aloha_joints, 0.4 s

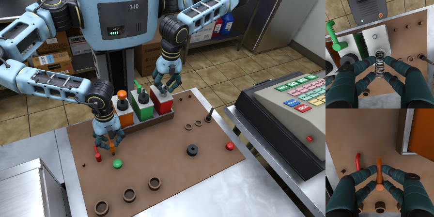R joints 80 52 -90 109 78 -82 -32, 463 -196 72, 7 0 -100, 1 100 0, 5, tips 18 -11 130, 19 10 129, -19 14 130, -19 -14 130. L joints 117 28 -107 111 -69 78 152, 394 50 194, 0 -1 -100, 26 96 -1, 14, tips 18 15 131, 19 -14 131, -19 -16 131, -19 15 131. Torso joints 690. Base. Camera 862 -257 703, -55 36 -75, 46 88 9
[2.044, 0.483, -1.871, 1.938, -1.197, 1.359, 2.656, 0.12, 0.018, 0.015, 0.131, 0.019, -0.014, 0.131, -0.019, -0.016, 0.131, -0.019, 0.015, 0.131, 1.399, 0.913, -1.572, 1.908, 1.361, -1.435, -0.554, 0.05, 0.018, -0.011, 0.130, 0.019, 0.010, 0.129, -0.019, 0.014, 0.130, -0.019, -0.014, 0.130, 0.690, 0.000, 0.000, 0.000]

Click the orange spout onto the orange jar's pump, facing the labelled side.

[2.044, 0.485, -1.872, 1.947, -1.200, 1.355, 2.663, 0.14, 0.019, 0.016, 0.131, 0.019, -0.016, 0.131, -0.019, -0.016, 0.131, -0.019, 0.016, 0.131, 1.399, 0.913, -1.572, 1.909, 1.361, -1.436, -0.554, 0.00, 0.018, -0.005, 0.128, 0.020, 0.002, 0.126, -0.018, -0.001, 0.124, -0.018, 0.001, 0.123, 0.690, 0.000, 0.000, 0.000]
